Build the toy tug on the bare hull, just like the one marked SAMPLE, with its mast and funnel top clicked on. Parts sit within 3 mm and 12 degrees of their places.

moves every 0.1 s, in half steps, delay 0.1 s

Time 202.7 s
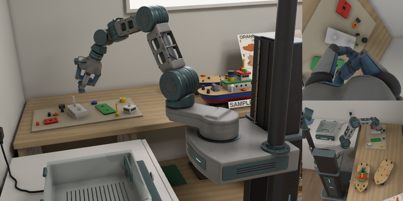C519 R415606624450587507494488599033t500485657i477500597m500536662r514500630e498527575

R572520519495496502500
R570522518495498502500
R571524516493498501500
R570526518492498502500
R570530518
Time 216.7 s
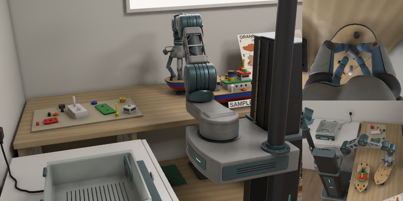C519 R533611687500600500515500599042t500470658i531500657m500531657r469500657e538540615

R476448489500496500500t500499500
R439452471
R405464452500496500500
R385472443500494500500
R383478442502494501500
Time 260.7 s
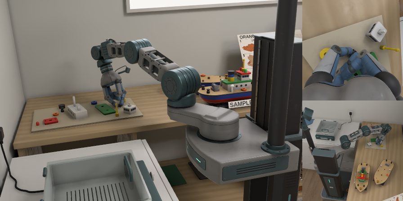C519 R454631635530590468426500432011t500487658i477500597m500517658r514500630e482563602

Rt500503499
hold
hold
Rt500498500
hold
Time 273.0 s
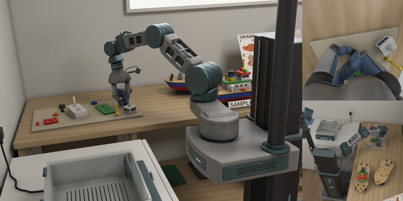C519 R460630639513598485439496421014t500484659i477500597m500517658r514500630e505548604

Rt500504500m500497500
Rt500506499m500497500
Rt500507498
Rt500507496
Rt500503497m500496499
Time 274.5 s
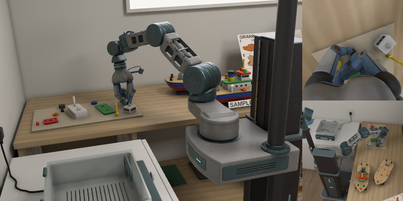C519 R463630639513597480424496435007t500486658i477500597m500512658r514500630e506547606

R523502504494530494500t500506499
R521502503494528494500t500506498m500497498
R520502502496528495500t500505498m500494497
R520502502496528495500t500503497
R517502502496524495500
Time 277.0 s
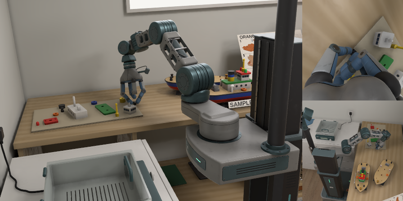C519 R472631640509594468404500474012t500485657i477500597m500516657r514500630e509545610

hold
R500500500501500503500
R500500500499500506500
R502502501497500510500
R504504502495500513500
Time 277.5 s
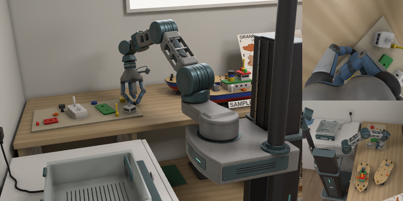C519 R472631640507595468404498474012t500484657i477500597m500516658r514500630e510545610

R504504500495502518500
R504504500494502519500
R504504500495500518500
R504504500496500516500
R503504499498500512500
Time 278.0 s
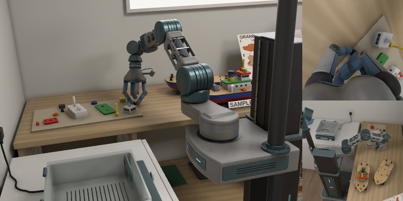C519 R473631640493593464405483475013t500484657i477500597m500516658r514500630e515545613

R503502499498500508500
Rm500500499
hold
Rm500499499
hold
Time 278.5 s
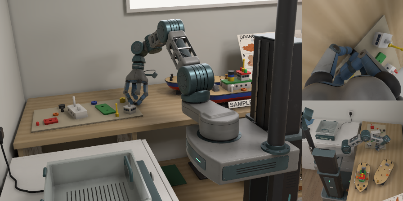C519 R473632640487592463406476475013t500484657i477500597m500516657r514500630e517545614

hold
Rm500500501
R500502500
hold
hold
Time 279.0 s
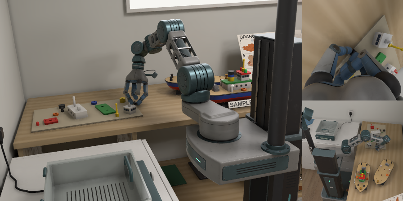C519 R473632640487592463406476475013t500484657i477500597m500516657r514500630e517545614

Rt500504500
hold
hold
Rt500504500
hold
Rt500504500
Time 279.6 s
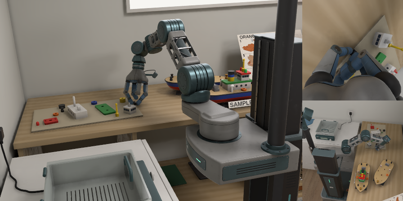C519 R473632640486592463406476475010t500487658i477500597m500516658r514500630e517545614

Rt500505498
Rt500505497
Rt500503497
Rt500501498
Rt500500498
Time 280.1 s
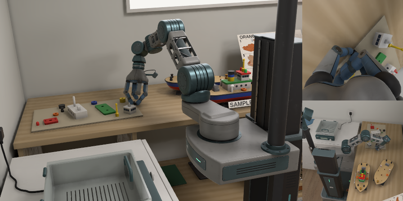C519 R473632640487592463406476475010t500489658i477500597m500517658r514500630e517545614

hold
Rt500502499m500497500
Rt500503500
Rt500504500
Rt500504500m500497500
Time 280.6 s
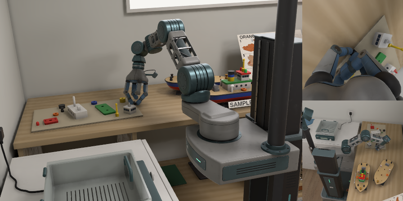C519 R473632640486592463406476475010t500487658i477500597m500516658r514500630e517545614

hold
Rt500504499
Rt500505498
Rt500505496
Rt500503497m500496499
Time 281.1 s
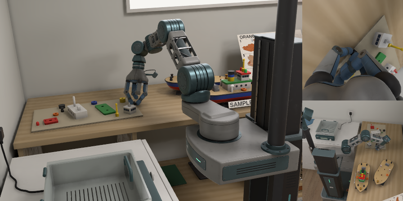C519 R473632640486592463406476475009t500488658i477500597m500516659r514500630e517545614

Rt500501498
Rt500502498
Rt500503498
Rt500505498
hold
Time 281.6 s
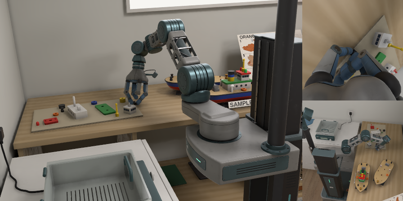C519 R473632640486592463406476475009t500487657i477500597m500516659r514500630e517545614

Rt500504500m500499499
hold
Rt500504500
Rt500504499
Rt500505497
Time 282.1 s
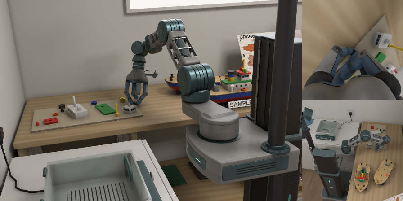C519 R473632640486592463406476475009t500488659i477500597m500516659r514500630e517545614

Rt500502498m500498499
Rt500500499
Rt500499499m500498499
hold
Rt500501498
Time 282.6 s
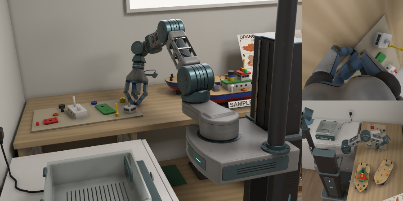C519 R473632640486592463406476475011t500487658i477500597m500516658r514500630e517545614

Rt500503498
Rt500505498m500499499
Rt500505499
Rt500504500
Rt500504500
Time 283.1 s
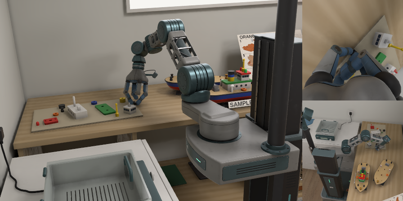C519 R473632640486592463406476475010t500488657i477500597m500517658r514500630e517545614

hold
R498500499
R496498498t500503498
R496494498t500502498
R498492499t500499499m500498498
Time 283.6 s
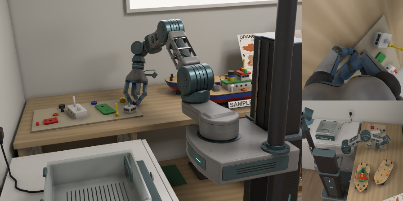C519 R473632640487592463406476475010t500489658i477500597m500518658r514500630e517545614

R497492501503498499500t500498499
R496494500507494499500t500498499m500498499
R493496496513490501500
R490494492518486501500t500501500m500499499
R486492492525482500500
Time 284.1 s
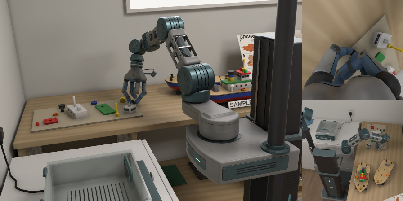C519 R471630640488594468408478468012t500486657i477500597m500517657r514500630e517542610

R482492490532480500500
R481490489535478499500e500460438
R483490489536476497500
R484492491533478498500
R484492491528480499500
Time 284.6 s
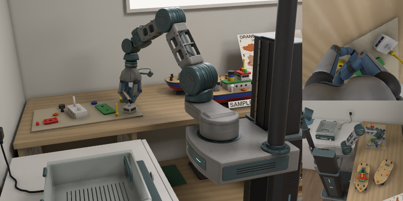C519 R467628638492600494416490446011t500487657i477500597m500517657r514500630e516531596

R488494493523484499500
R493496496517490498500
R496498495512494502500
R497500496512498507500
R499502497516500513500
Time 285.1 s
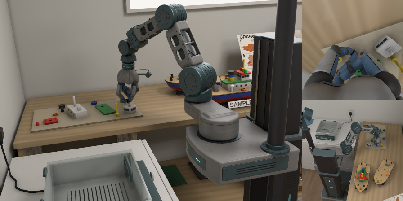C519 R465627637491599511423500436011t500487657i477500597m500517657r514500630e516527588

R498504495522500519500
R501506494530500524500
R502506492536500529500
R499506493538502530500
R499506493540502531500
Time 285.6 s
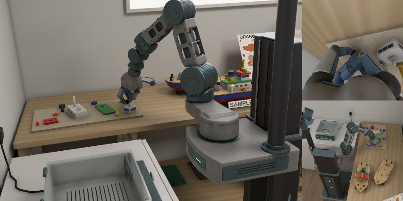C519 R464629637469587538422500437011t500487657i477500597m500517657r514500630e525522579

R499508493536500529500
R501506494531500526500e487506499
R500506496525500521500
R499504497519500515500e478512506
R497504496511500509500
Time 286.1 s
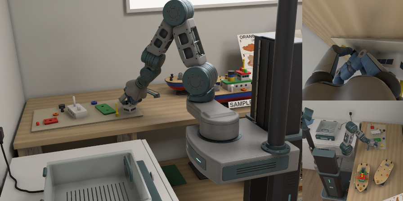C519 R464629636453567558422500437011t500487657i477500597m500517657r514500630e523523577

R501504498
R498506499
R498506499
R502504501
hold
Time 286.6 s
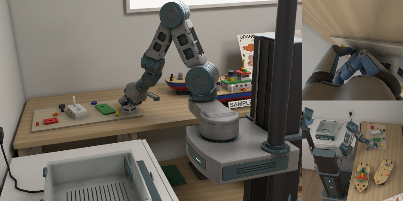C519 R464631636452564560422500437011t500487657i477500597m500517657r514500630e519525578

hold
Rt500499500m500502500
Rt500496500m500503500
hold
Rt500496499m500503499
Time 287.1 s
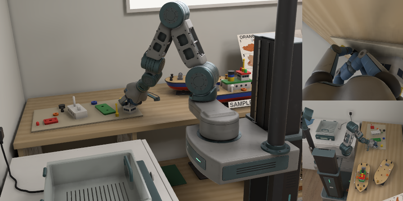C519 R464631636452564560422500437017t500484657i477500597m500520657r514500630e519525578

Rt500496499m500503500
Rt500496499m500504500
Rt500495500m500505501
Rt500494501
Rt500494501
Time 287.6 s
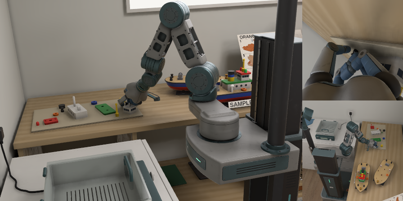C519 R464631636452564560422500437029t500478657i477500597m500525657r514500630e519525578

hold
hold
hold
R502490496e525498496
R507480492e540494490
R510472490
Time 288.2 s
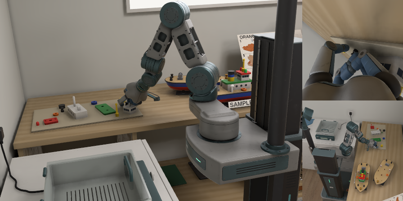C519 R464629635452564560422500437033t500474657i477500597m500526657r514500630e523525577

R508472490
R500480496494498494500
R497488501488498489500e542496503
R494488506478496481500
R492486507472494476500
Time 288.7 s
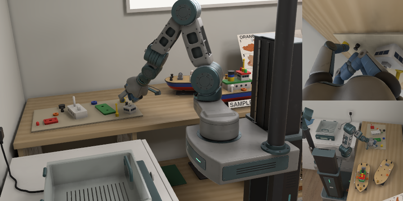C519 R465624634455570555423501436033t500474657i477500597m500526657r514500630e533522576

R488482509467492468500r503500497
R487480511465492465500
R490480510466494467500
R491484509470496472500
R493490505478496478500
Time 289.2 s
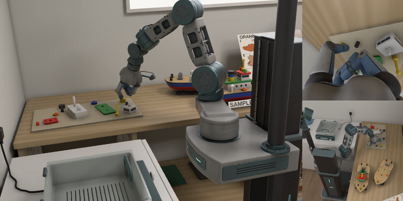C519 R463620635474591532427503432033t500474657i477500597m500526657r514500630e531523580

R495494504484498484500
hold
R499500502496500498500
hold
hold
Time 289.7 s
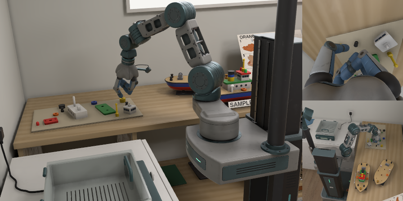C519 R462619636485597519429502430033t500474657i477500597m500526657r514500630e525526585

R500480500498500499500t500504500i511500531m500496500r478500520
R500464500492500493500i544500560r465500527
R497470501480500482500t500505500i544500558m500496500r468500524
R495490504471500475500t500502499i542500545m500496498r489500507
R495516504475500479500t500508496i512500510m500487494r510500496
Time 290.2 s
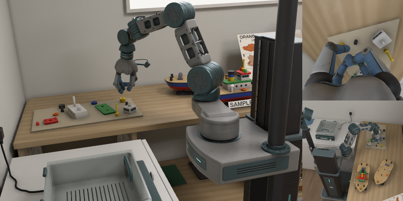C519 R462613636493599509429501430025t500478657i508500650m500522657r482500656e519528588

R499532502485500490500t500503499i503500502m500496498r503500499
R501524498t500507498i491500497m500491497r508500496
Rt500508496i487500493m500488494r511500493
Rt500496502i507500503m500506503r491500503
Rm500509505r489500505
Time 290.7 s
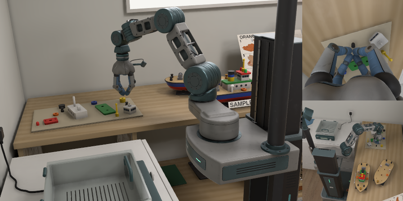C519 R462618636500600500429500430006t500487653i510500652m500512653r490500652e515531592

Ri510500505
hold
hold
R503514499
R504530497
